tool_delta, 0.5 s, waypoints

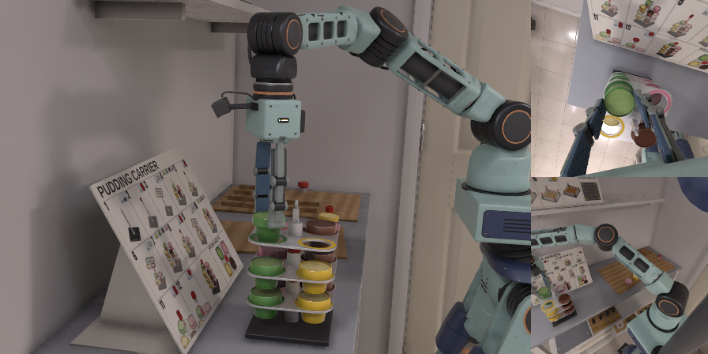R 14 256 974, 0 100 0, -35 0 94, 53. Base. Camera 474, 1 20 98, 100 -3 0

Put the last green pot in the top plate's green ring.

R500500527500500500513 B500500500
